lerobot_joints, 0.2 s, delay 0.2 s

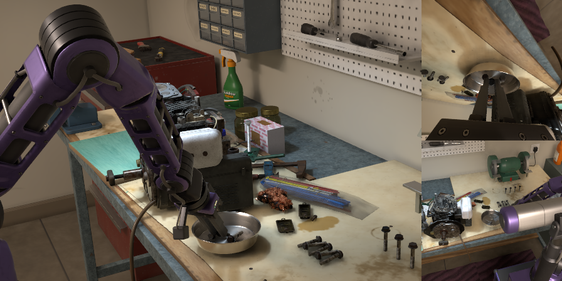R joints 44 39 51 130 28 -6 -74, 504 93 53, 48 38 -79, -61 79 1, 12. Torso joints 118. Camera 33 -1010 663, 37 87 -32, 91 -41 -7
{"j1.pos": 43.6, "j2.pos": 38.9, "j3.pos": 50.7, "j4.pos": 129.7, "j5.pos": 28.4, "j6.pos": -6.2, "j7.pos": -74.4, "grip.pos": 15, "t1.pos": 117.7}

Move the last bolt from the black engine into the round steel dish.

{"j1.pos": 46.0, "j2.pos": 41.7, "j3.pos": 52.5, "j4.pos": 130.5, "j5.pos": 26.5, "j6.pos": -8.6, "j7.pos": -75.1, "grip.pos": 0, "t1.pos": 117.5}
